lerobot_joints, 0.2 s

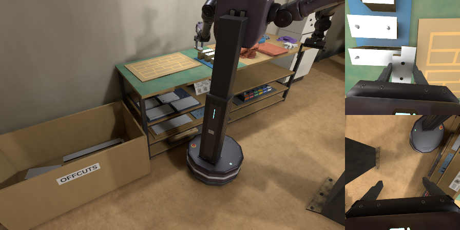R joints 15 119 -31 131 -61 13 123, 302 -412 1138, 0 0 -100, 0 100 0, 110. L joints 30 19 31 57 -16 -93 42, 530 529 965, 0 0 -100, -89 46 0, 54. Torso joints 911. Base. Camera -1261 -409 1635, 65 46 -61, 58 -82 0
{"right_j1.pos": 14.6, "right_j2.pos": 119.4, "right_j3.pos": -30.5, "right_j4.pos": 131.0, "right_j5.pos": -61.1, "right_j6.pos": 12.7, "right_j7.pos": 122.7, "right_grip.pos": 100, "left_j1.pos": 30.4, "left_j2.pos": 19.5, "left_j3.pos": 31.0, "left_j4.pos": 56.9, "left_j5.pos": -15.6, "left_j6.pos": -92.7, "left_j7.pos": 42.3, "left_grip.pos": 49, "t1.pos": 911.5, "forward.pos": 0.0, "left.pos": 0.0, "turn_left.pos": 0.0}

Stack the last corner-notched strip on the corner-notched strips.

{"right_j1.pos": 14.6, "right_j2.pos": 119.5, "right_j3.pos": -30.6, "right_j4.pos": 131.0, "right_j5.pos": -61.0, "right_j6.pos": 12.8, "right_j7.pos": 122.7, "right_grip.pos": 100, "left_j1.pos": 28.4, "left_j2.pos": 15.0, "left_j3.pos": 26.4, "left_j4.pos": 62.5, "left_j5.pos": -3.2, "left_j6.pos": -94.6, "left_j7.pos": 57.4, "left_grip.pos": 40, "t1.pos": 911.5, "forward.pos": 0.0, "left.pos": -0.2, "turn_left.pos": 0.0}
